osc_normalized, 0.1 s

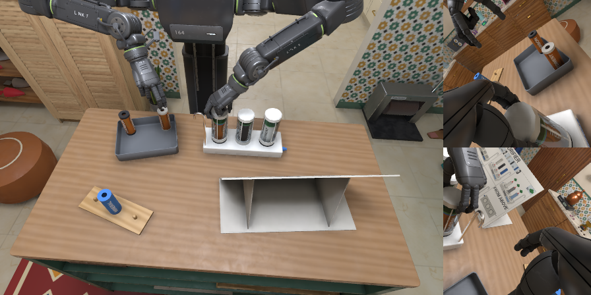R 449 -85 248, 0 0 -100, 82 57 0, 74, tips 13 -4 105, 20 82 106, 6 82 106, -8 34 55, -18 33 50. L 428 107 172, -1 1 -100, -38 93 1, 49, tips 14 -8 105, 20 -70 105, 5 -70 105, -8 -35 47, -18 -35 43. Base. Camera 1016 143 775, -59 -3 -80, -7 100 2

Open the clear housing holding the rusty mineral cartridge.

[0.000, 0.000, 0.000, 0.000, 0.000, 0.000, -0.83, 0.000, 0.000, 0.000, 0.000, 0.000, 0.000, 0.000, 0.000, 0.000, 0.000, 0.000, 0.000, 0.000, 0.000, 0.000, 0.002, -0.004, 0.001, -0.003, 0.001, 0.240, 0.15, 0.000, 0.000, 0.000, 0.000, 0.000, 0.000, 0.000, 0.000, 0.000, 0.000, 0.000, 0.000, 0.000, 0.000, 0.000, 0.000, 0.000, 0.000]
